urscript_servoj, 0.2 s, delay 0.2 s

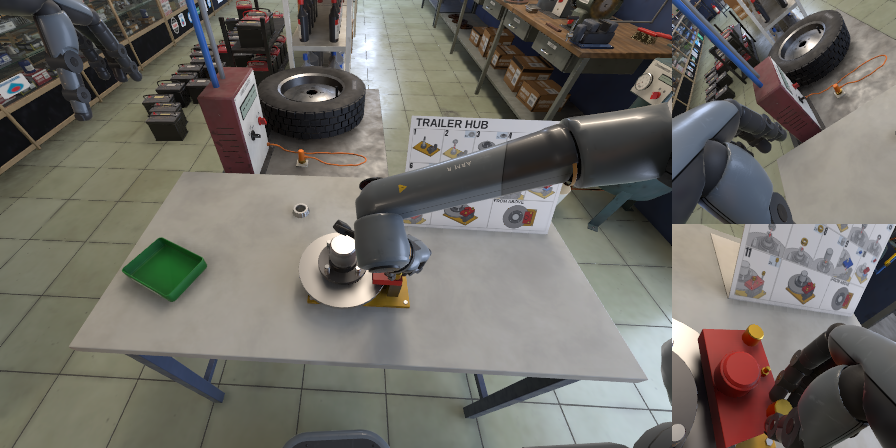R joints 94 55 -104 119 -115 87 -42, 439 -144 967, -1 1 -100, 62 -78 -2, 10, tips 17 33 123, 25 60 124, 6 60 124, -13 42 56. L joints 50 81 -10 120 81 -98 45, 529 297 1316, 0 0 -100, -100 0 0, 96, tips 17 13 122, 29 -106 123, 6 -107 125, -18 -107 121. Torso joints 728. Head -2 49. Camera 128 -2 1480, 66 -3 -75, -4 -100 0
servoj([1.6489, 0.9669, -1.8173, 2.0724, -2.0154, 1.5189, -0.7318]) # right
rq_move(227) # right
set_thumb([0.017, 0.033, 0.123]) # right
set_index([0.025, 0.060, 0.124]) # right
set_middle([0.006, 0.060, 0.124]) # right
set_ring([-0.013, 0.042, 0.056]) # right
servoj([0.8709, 1.4188, -0.1671, 2.0876, 1.4093, -1.7022, 0.7775]) # left
rq_move(0) # left
set_thumb([0.017, 0.013, 0.122]) # left
set_index([0.029, -0.106, 0.123]) # left
set_middle([0.006, -0.107, 0.125]) # left
set_ring([-0.018, -0.107, 0.121]) # left
set_torso([0.728])
set_head([-0.0375, 0.8508])

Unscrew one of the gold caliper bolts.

servoj([1.7470, 1.2466, -1.9834, 2.2909, -2.3392, 1.0053, -1.3510]) # right
rq_move(255) # right
set_thumb([0.019, 0.057, 0.114]) # right
set_index([0.024, 0.048, 0.120]) # right
set_middle([0.006, 0.049, 0.119]) # right
servoj([0.8802, 1.4147, -0.1755, 2.0835, 1.4060, -1.7042, 0.7775]) # left
